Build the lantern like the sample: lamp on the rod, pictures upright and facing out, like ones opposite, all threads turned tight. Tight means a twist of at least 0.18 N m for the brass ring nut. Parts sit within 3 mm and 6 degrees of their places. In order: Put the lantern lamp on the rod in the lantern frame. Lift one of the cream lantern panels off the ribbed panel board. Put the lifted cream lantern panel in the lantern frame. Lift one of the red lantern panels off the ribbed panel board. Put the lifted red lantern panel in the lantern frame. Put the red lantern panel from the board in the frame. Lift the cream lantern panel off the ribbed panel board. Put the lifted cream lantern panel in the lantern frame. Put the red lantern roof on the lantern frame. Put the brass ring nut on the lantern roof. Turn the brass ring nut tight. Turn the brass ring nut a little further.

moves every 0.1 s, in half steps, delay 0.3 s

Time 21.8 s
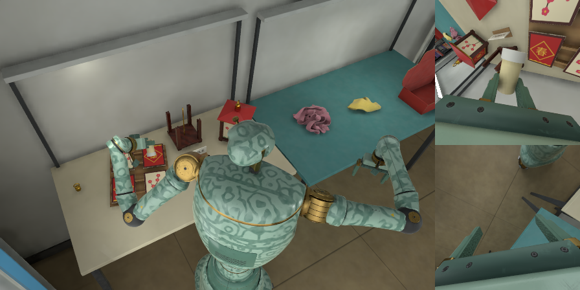C550 R673801456500600499406500533110e674763387 L436801508552560561415539534033e425808417

L573458580540558512500
L564462572536550510500
L547472552527536508500e489476573
L530482532519524506500e495484549
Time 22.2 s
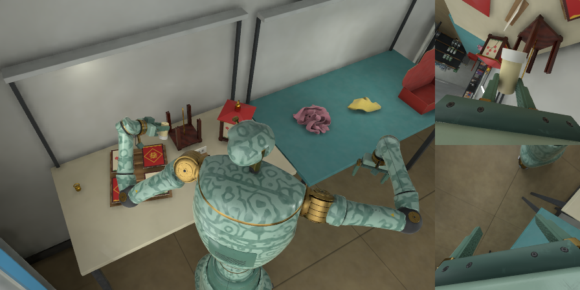C550 R673801456500600499406500533110e674763387 L453792526572549549438515577033e418804438

L514490515510512504500
hold
hold
hold
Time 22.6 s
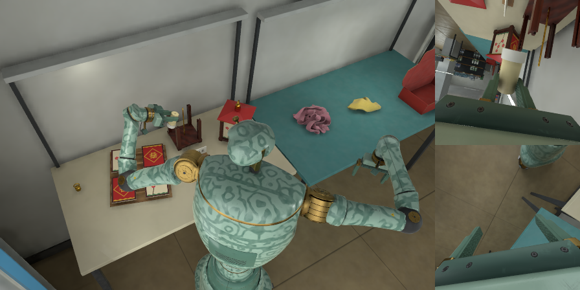C550 R673801456500600499406500533110e674763387 L460788534579546541453501588033e416800448

L502500513501500496500
L506500529505500491500
L510498552509500484500
L514498569513498479500
L516498578514498475500
